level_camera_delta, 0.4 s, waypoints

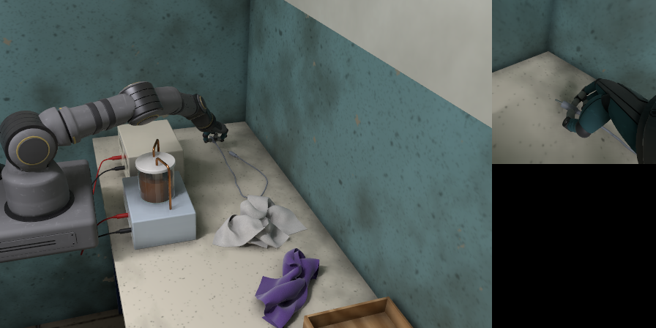R -77 806 1536, -21 92 34, 92 7 38, 2, tips 15 28 90, 16 48 92, 5 37 54. Base. Camera 836, 2 50 87, 100 -4 0

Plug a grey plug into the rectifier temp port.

R485442460501537498498t501505498i501494497m500500499 B500500500
